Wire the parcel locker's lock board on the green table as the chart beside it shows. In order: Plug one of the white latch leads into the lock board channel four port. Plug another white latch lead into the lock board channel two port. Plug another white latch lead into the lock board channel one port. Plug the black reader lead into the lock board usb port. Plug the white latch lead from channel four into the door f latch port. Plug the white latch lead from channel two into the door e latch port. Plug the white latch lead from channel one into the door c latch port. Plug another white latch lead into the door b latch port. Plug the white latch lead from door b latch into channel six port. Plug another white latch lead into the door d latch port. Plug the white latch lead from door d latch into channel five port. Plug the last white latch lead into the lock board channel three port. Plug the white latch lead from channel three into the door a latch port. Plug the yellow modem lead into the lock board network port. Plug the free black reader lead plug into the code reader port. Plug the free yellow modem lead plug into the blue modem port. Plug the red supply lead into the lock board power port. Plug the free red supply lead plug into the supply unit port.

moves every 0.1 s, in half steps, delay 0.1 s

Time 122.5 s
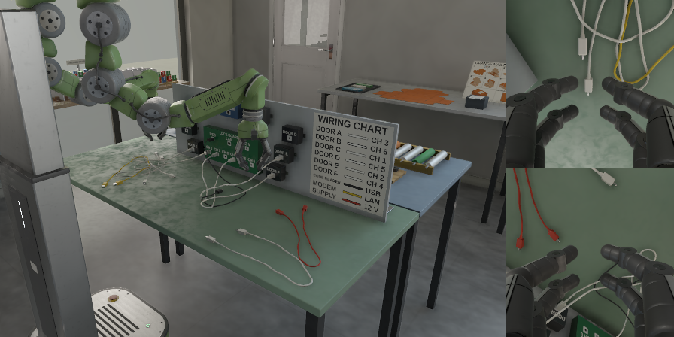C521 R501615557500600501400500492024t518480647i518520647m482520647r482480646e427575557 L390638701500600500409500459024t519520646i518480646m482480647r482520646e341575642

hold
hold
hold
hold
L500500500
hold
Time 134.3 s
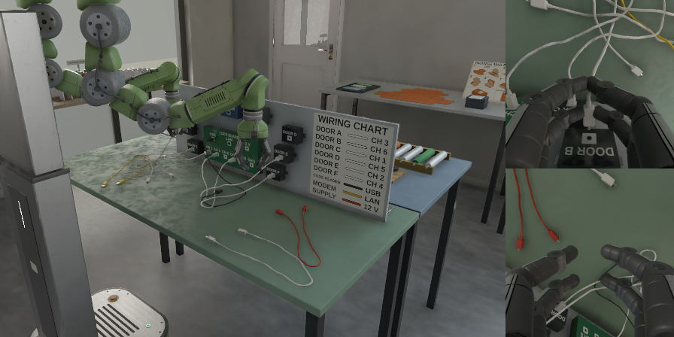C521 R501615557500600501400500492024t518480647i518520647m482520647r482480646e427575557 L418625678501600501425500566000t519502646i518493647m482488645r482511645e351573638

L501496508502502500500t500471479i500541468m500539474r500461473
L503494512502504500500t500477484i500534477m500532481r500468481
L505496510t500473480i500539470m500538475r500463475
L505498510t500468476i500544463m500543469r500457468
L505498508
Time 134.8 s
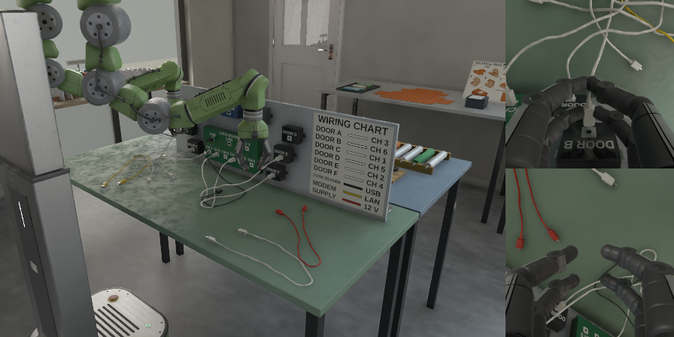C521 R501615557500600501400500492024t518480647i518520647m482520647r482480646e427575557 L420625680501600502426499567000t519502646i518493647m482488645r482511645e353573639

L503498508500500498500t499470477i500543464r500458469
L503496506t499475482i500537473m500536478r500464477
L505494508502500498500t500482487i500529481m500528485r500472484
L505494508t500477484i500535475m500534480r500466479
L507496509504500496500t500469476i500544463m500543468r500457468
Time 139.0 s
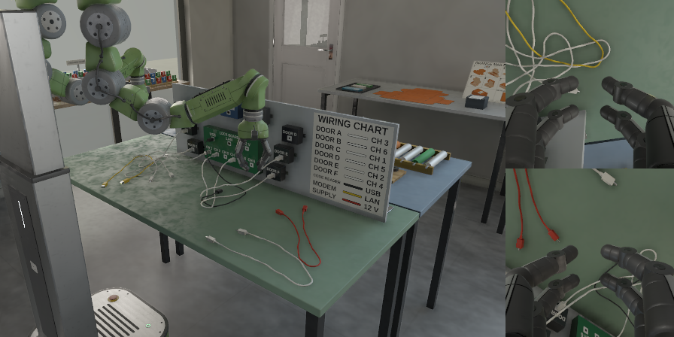C521 R501615557500600501400500492024t518480647i518520647m482520647r482480646e427575557 L373614699501600500445501584024t519520647i518480647m482480647r482521647e332573637

L388500548502528502500e478500506
L383502541500528502500e476498504
L383504535500528502500e478502506
L382508533502528500500e479508508
L384506532502526502500e479504514
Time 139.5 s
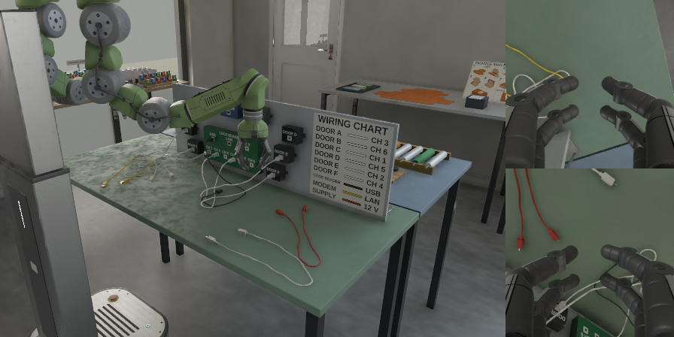C521 R501615557500600501400500492024t518480647i518520647m482520647r482480646e427575557 L345615710501600500468501595024t519520647i518480647m482480647r482521647e327574639

L384504532500526502500
L390502532500524502500
L400500531502522502500
L416498526502518502500
L432496520500514502500
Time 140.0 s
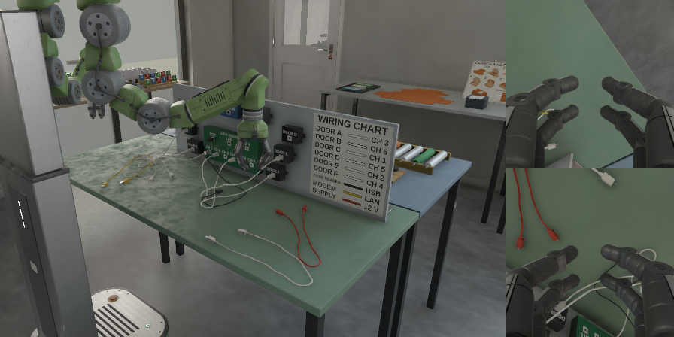C521 R501615557500600501400500492024t518480647i518520647m482520647r482480646e427575557 L320616718501600500487500599024t519520647i518480647m482480647r482521647e322575644

L453496514500508502500
L471496509502504502500
L484498503
L494498499500502500500
hold
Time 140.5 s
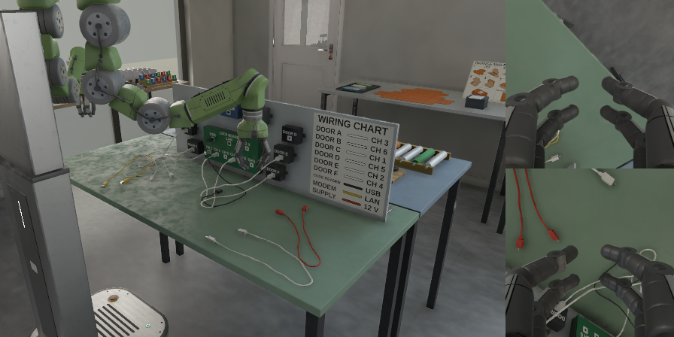C521 R500615557500600501400500492024t518480647i518520647m482520647r482480646e427575557 L309615722501600500494500600024t519520647i518480647m482480647r482521647e319575649

hold
hold
hold
B501504500
B501514500
B502525500
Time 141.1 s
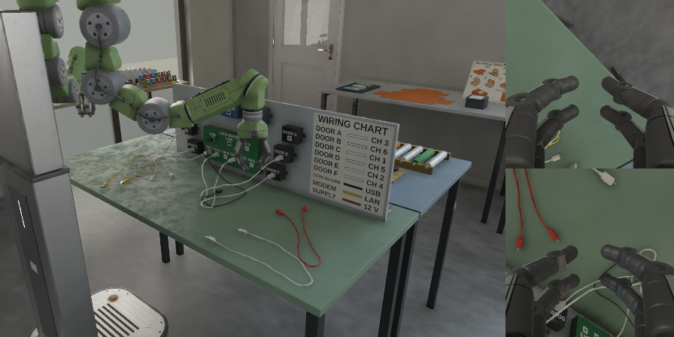C521 R500615558500600501400500492024t518480647i518520647m482520647r482480646e427575557 L309615722501600500494500600024t519520647i518480647m482480647r482521647e319574649

B502529500
B502521500
hold
hold
hold
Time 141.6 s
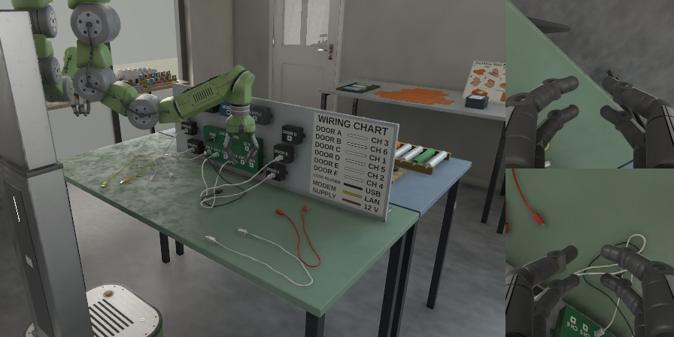C521 R491613567501600500400501492024t518480647i518520647m482520647r482480646e419575564 L300616731502600499494501600024t519520647i518480647m482480647r482521647e312574656

hold
hold
L491506507
hold
hold
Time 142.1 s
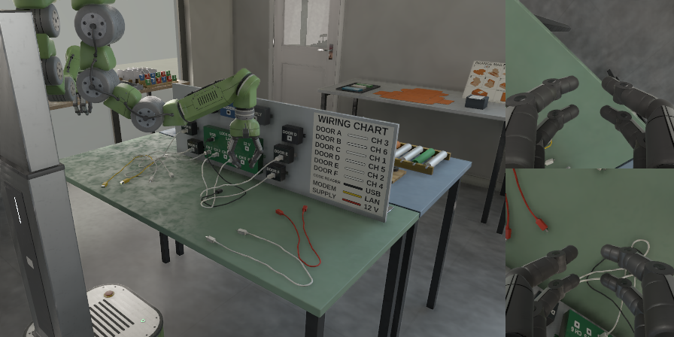C521 R494615564500600501400500492024t518480647i518520647m482520647r482480646e420575564 L303615729501600500494500600024t519520647i518480647m482480647r482521647e312574656

hold
hold
R498502502
R491502515
R481500534e481494510 Le500502500
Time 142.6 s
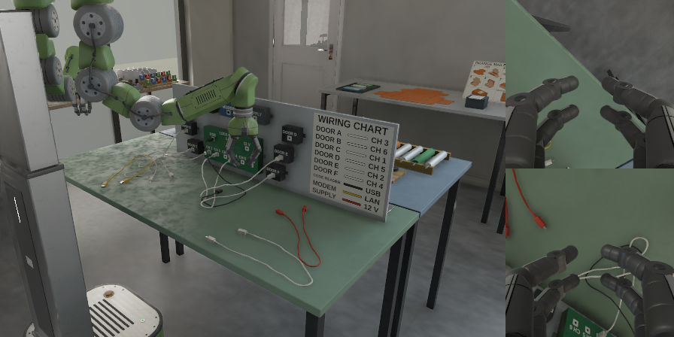C521 R493615566500600501400500492024t518480647i518520647m482520647r482480646e419575565 L302615729501600500494500600024t519520647i518480647m482480647r482521647e312574656

R470502549500498500500
R462502566
R457504578500498500500
R452504589500496500500
R448506595
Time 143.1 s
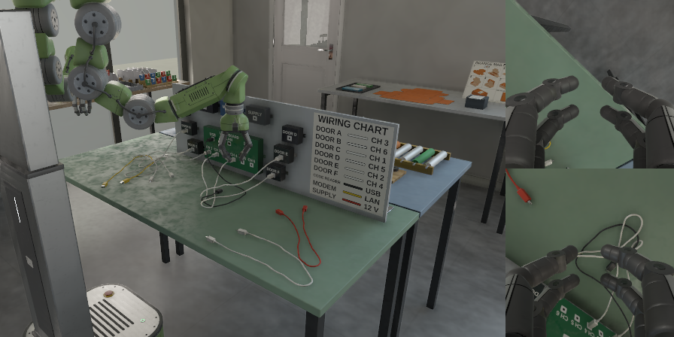C521 R483616584500600500401500490024t518480647i518520647m482520647r482480646e411575568 L302615729501600500494500600024t519520647i518480647m482480647r482521647e312575656

R447506599500496502500
R447504601502496502500
R445506599502496502500
R442506597502496500500
R438504596502496500500
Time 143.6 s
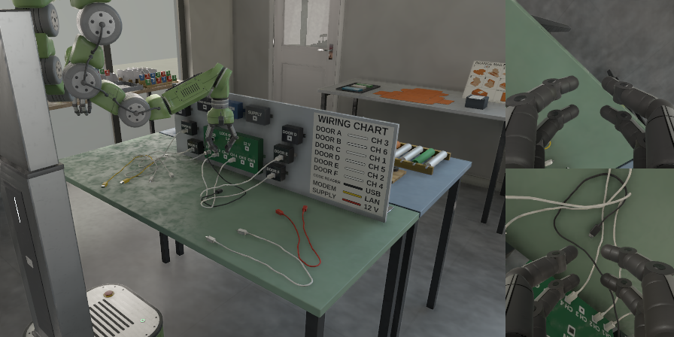C521 R469618610500600499401500487024t518480647i518520647m482520647r482480646e405574572 L302615729501600500494500600024t519520647i518480647m482480647r482521647e312575656

R434502592502496502500
R427502587502496502500
R423502581502496502500
R416502576502494502500
R412500574
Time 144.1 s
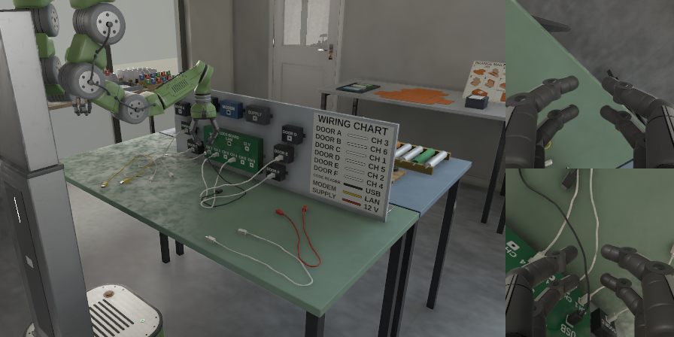C521 R451618633500600500402500483024t518480647i518520647m482520647r482480646e401573576 L302615729501600500494500600024t519520647i518480647m482480647r482521647e312575656

R412502570500496502500
R412502568500496502500e490502521
R412502570502496502500
R414506574502496502500
R416506576502496502500
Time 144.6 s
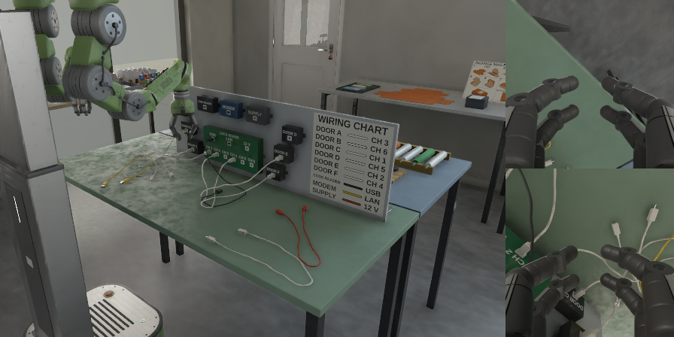C521 R430619649500600500402500480024t518480647i518520647m482520647r482480646e399573580 L302615729501600500494500600024t519520647i518480647m482480647r482521647e312575656

R417510578502496500500
R419512578502496500500
R423514579502496502500
R427520583
R435528584502498502500
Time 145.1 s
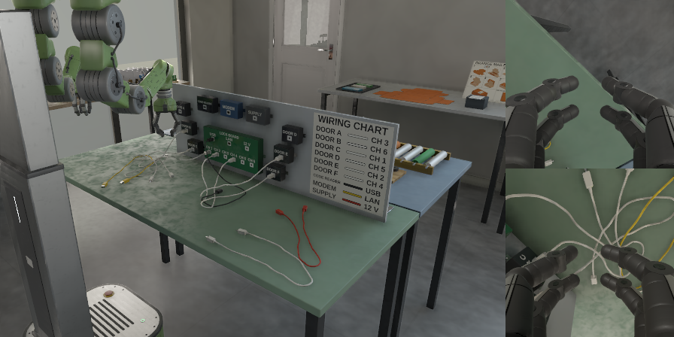C521 R409622670500600500403500476024t518480647i518520647m482520647r482480646e396571593 L302615729501600500494500600024t519520647i518480647m482480647r482521647e312575656

R455542578
R478552568
R498554550
R511548535
R516536521
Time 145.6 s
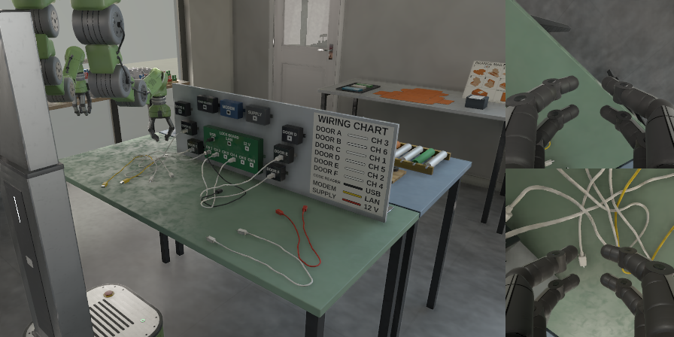C521 R402636689499600499403499476024t518480647i518520647m482520647r482480646e395569612 L302615729501600500494500600024t519520647i518480647m482480647r482521647e312575656

R513522511
R508510503
hold
hold
hold
R502506498498500498500
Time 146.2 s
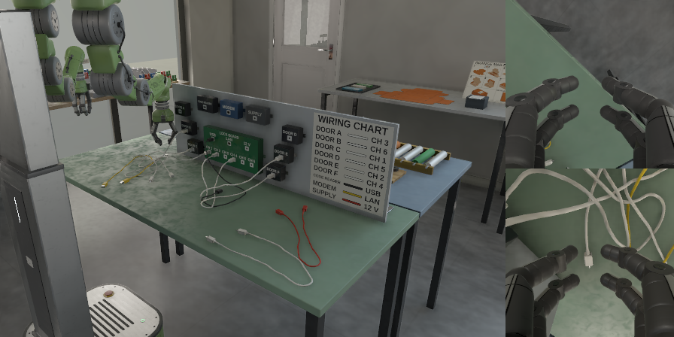C521 R403639690499600500403500476024t518480647i518520647m482520647r482480646e396569613 L302615729501600500494500600024t519520647i518480647m482480647r482521647e312575656

R502514498496504498500
R500524500494506499500
R500534502492508499500
R500546504492506497500
R500554504490504497500
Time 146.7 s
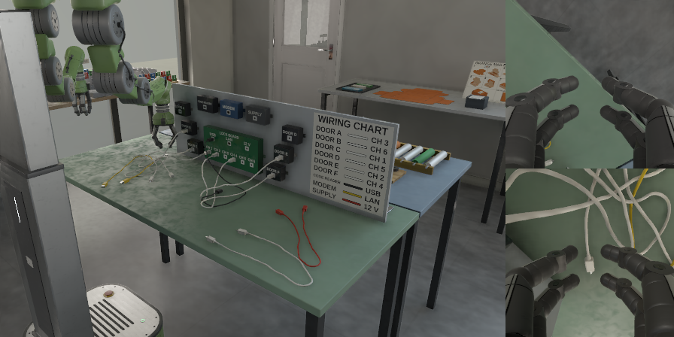C521 R404645691501600495402500480024t518480647i518520647m482520647r482480646e396567620 L302615729501600500494500600024t519520647i518480647m482480647r482521647e312575656

R500550502490502497500
R500540500492500499500
R500530498494500499500
R500518496
hold
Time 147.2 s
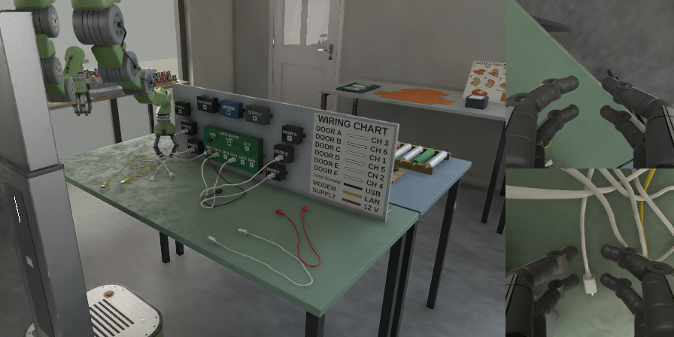C521 R404656692502599487402500481024t518480647i518520647m482520647r482480646e396561629 L302615729501600500494500600024t519520647i518480647m482480647r482521647e312575656

R500502496500500500500
R500498498
hold
hold
hold
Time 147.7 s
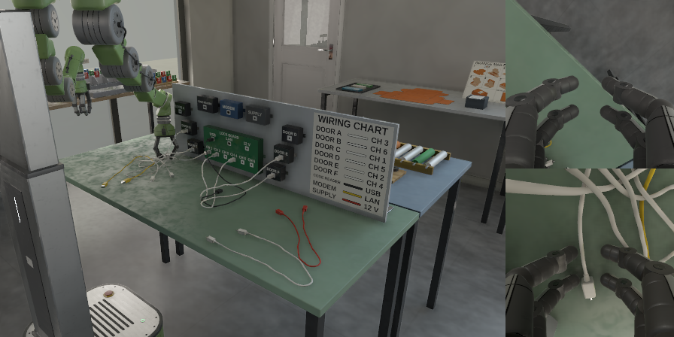C521 R403657692503599486402500481024t518480647i518520647m482520647r482480646e396560631 L302615729501600500494500600024t519520647i518480647m482480647r482521647e312575656

R500496496
R499496494
hold
hold
hold
R504498500t500503500i500497500m500497500r500503500
